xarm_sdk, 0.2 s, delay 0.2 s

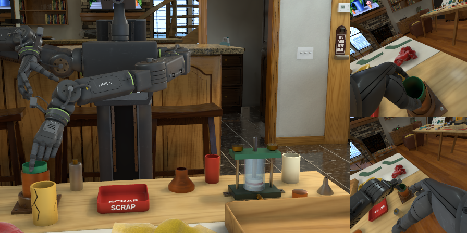R 432 -213 290, 34 70 -62, 72 -62 -31, 81, tips 13 -10 103, 18 89 104, 3 90 105, -11 90 102, -24 88 86. L 630 -203 114, 0 -33 -94, -100 1 0, 37, tips 12 -5 105, 13 -71 106, 5 -38 53, -8 -35 47, -18 -35 43. Base. Camera 1762 73 447, -98 7 -19, 8 100 -1
right.set_servo_cartesian([432.2, -213.2, 290.1, -153.7, -45.9, 29.5])
right.set_gripper_position(850)
right.move_thumb(12.5, -10.3, 103.3)
right.move_index(17.7, 89.0, 104.3)
right.move_middle(3.3, 89.6, 105.3)
right.move_ring(-10.5, 89.9, 102.2)
right.move_little(-23.7, 87.8, 85.8)
left.set_servo_cartesian([629.8, -202.7, 114.2, -180.0, -19.4, -90.8])
left.set_gripper_position(390)
left.move_thumb(12.5, -5.0, 104.7)
left.move_index(12.8, -71.2, 105.5)
left.move_middle(5.4, -37.9, 52.9)
left.move_ring(-8.1, -35.2, 47.1)
left.move_little(-18.3, -35.1, 42.9)
base.move(0.0, 0.0, 0.0)

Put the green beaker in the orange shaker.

right.set_servo_cartesian([432.1, -213.4, 290.1, -153.7, -46.0, 29.5])
left.set_servo_cartesian([629.5, -202.9, 110.4, -179.9, -19.4, -90.8])
left.set_gripper_position(237)
left.move_thumb(12.5, -9.5, 104.7)
left.move_index(12.7, -66.2, 105.5)
left.move_middle(5.4, -37.9, 52.8)
left.move_ring(-8.2, -34.5, 47.6)
left.move_little(-18.1, -35.1, 42.8)
base.move(0.1, 0.2, 0.0)
